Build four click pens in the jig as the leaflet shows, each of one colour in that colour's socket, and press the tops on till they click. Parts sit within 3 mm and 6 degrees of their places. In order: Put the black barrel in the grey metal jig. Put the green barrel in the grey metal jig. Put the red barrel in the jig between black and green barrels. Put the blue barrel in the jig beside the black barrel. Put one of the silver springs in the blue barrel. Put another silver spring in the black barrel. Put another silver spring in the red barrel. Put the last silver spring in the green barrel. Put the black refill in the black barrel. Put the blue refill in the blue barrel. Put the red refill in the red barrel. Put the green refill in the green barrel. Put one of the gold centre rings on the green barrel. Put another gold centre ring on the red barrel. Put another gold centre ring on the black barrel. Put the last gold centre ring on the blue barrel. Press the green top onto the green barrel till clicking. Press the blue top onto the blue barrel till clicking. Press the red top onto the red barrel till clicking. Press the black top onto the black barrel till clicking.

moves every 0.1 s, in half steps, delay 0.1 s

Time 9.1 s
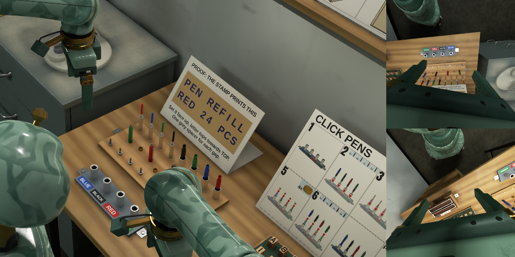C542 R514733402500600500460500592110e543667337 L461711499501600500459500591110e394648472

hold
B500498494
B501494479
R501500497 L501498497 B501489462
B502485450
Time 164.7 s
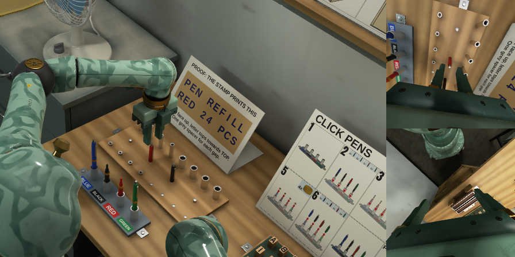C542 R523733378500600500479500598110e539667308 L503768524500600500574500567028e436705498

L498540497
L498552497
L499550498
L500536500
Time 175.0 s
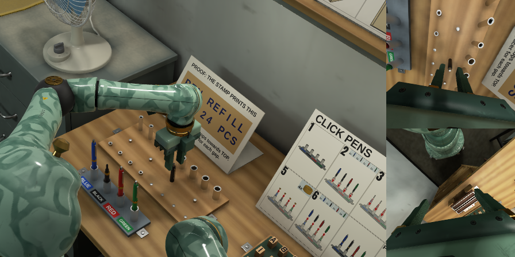C542 R523733378500600500479500598110e539667308 L518774507500600500574500568028e446716498

L497538499
L499522498
L499510498
L500502500
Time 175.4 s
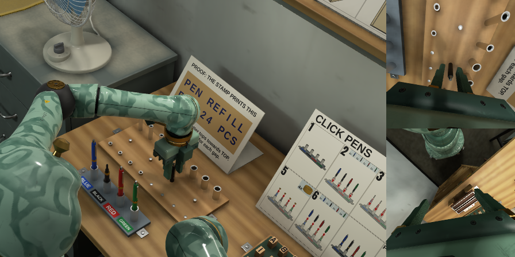C542 R523733378500600500479500598110e539667308 L518781507500600500574500568028e447719497

hold
L500498500500500500472
hold
hold
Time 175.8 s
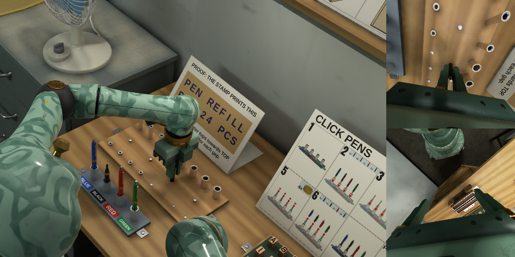C542 R523733378500600500479500598110e539667308 L518782507500600500574500568012e447719497

hold
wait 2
L499484498
L496466498
L487444495
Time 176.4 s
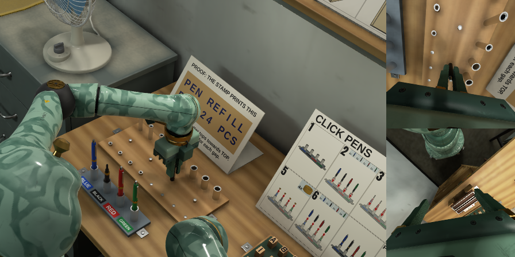C542 R523733378500600500479500598110e539667308 L518781507500600500574500568011e447718497

L472428490
L447422483
L424428477
L408438471
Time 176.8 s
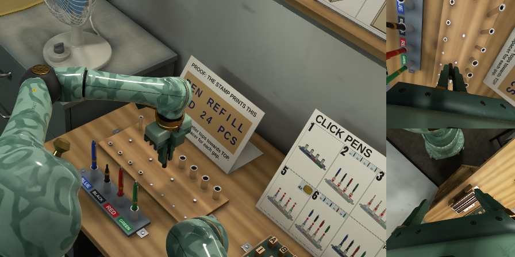C542 R523733378500600500479500598110e539667308 L512767505500600501574499568011e439709498

L400446467e406406477
L397458466
L398468468
L410484472
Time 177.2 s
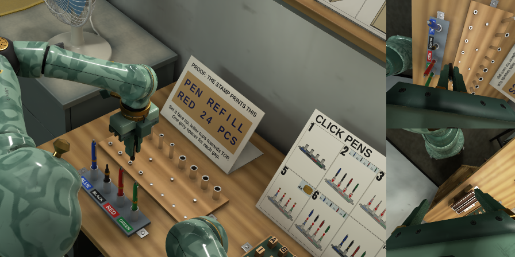C542 R523733378500600500479500598110e539667308 L489754498501600501574499568011e420689494

L434500478
L462512487
L488516496
L497512499
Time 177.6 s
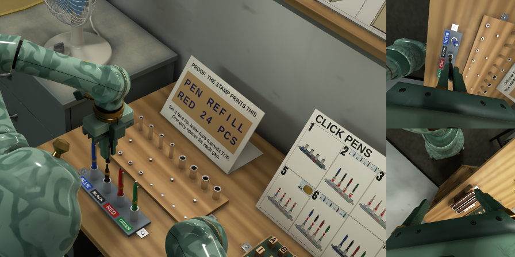C542 R523733377500600500479500598110e539667308 L477755494500600500574500568011e408680486

hold
hold
hold
hold
hold
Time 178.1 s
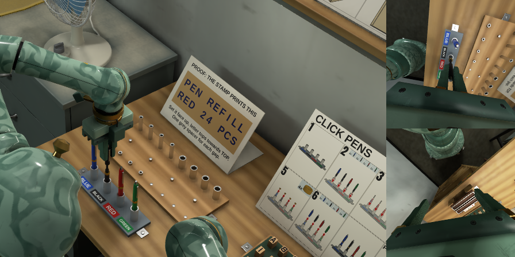C542 R523733377500600500479500598110e539667308 L477756494500600500574500568011e408680486

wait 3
L500512500
L498524501
L498524501
L500516500
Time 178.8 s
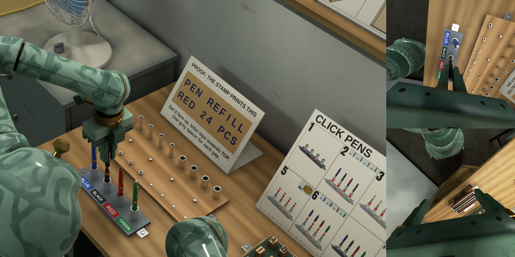C542 R523733378500600500479500598110e539667308 L477758494500600500574500568011e409681487

L499510498
L499506498
L499506498
L500506500
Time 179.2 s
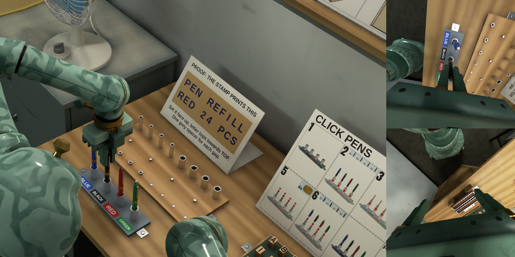C542 R523733378500600500479500598110e539667308 L477761494500600500574500568011e409682487

hold
hold
hold
L500504500
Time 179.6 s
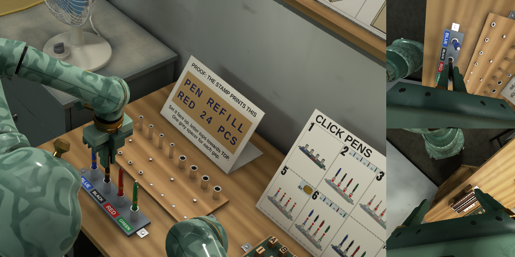C542 R523733378500600500479500598110e539667308 L477762494500600500574500568011e409682488

L500510500
L500514500
L499514498e501512504
L499520498
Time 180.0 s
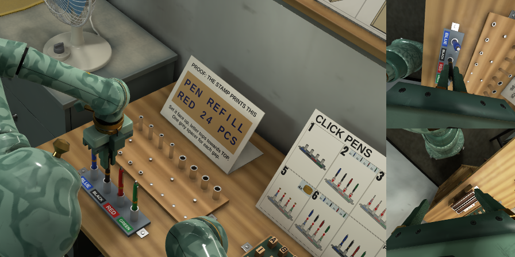C542 R523733377500600500479500598110e539667308 L477763494500600501574499568011e410682488

L498524501
L498524501
hold
hold
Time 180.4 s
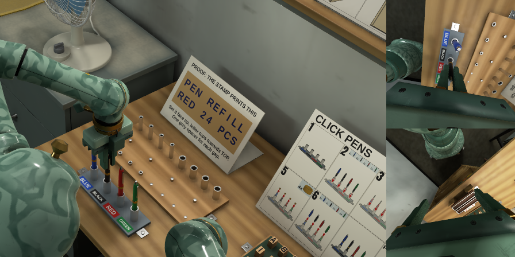C542 R523733377500600500479500598110e539667308 L477764494500600501574499568011e410683488

L500514500
L500504500
L500498500
L499492498
L499492498
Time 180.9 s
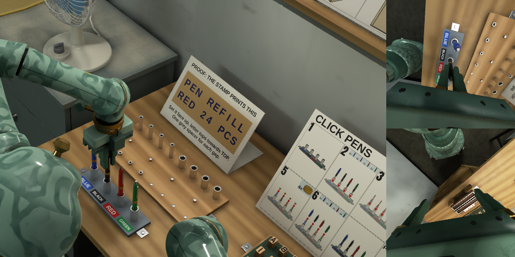C542 R523733378500600500479500598110e539667308 L477763494500600500574500568011e410683488

hold
hold
hold
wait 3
L500502500
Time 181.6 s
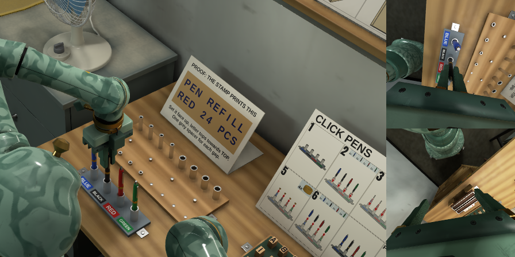C542 R523733378500600500479500598110e539667308 L477763494500600500574500568011e409683488

L500504500500500500517
L499504498
hold
hold
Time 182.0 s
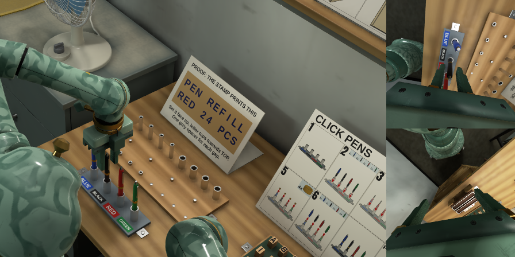C542 R523733378500600500479500598110e539667308 L477763494500600500574500568028e410683488

hold
hold
L500482500
L500462500
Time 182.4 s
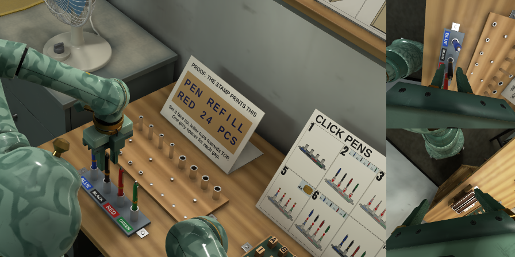C542 R523733378500600500479500598110e539667308 L477763494500600500574500568028e410683488

L499444498
L499432498
L500424500e488482486
L499422503e491482487
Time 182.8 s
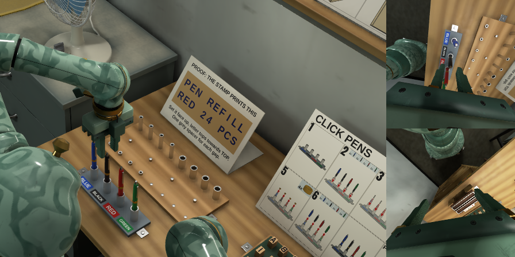C542 R523733378500600500479500598110e539667308 L477752494500600501574500567028e407679486

L491430508e489480484
L486444515
L488462511
L496476505
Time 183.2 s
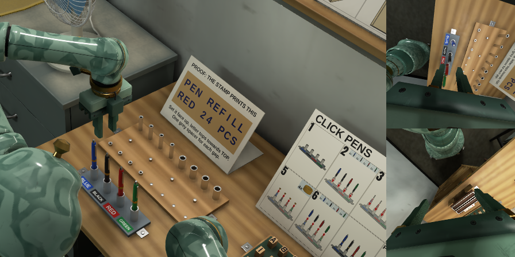C542 R523733378500600500479500598110e539667308 L475737496500600501574499568028e405675482

L500488500
hold
hold
hold
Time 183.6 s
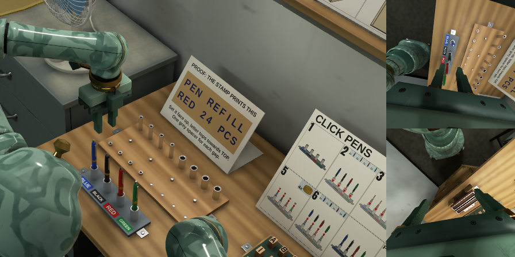C542 R523733378500600500479500598110e539667308 L475734496500600500574500568028e405674481

hold
hold
hold
hold
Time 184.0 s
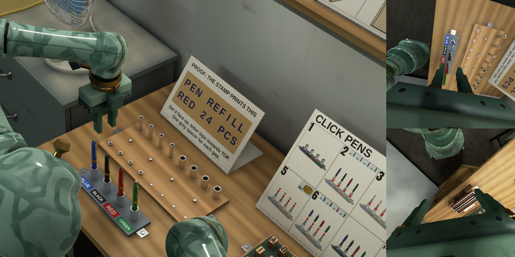C542 R523733378500600500479500598110e539667308 L475734496500600500574500568028e405674481

hold
hold
hold
hold
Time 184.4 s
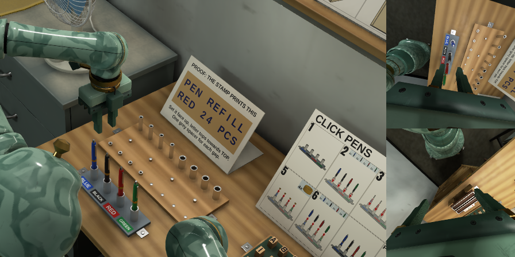C542 R523733378500600500479500598110e539667308 L475734496500600500574500568028e405674481

done
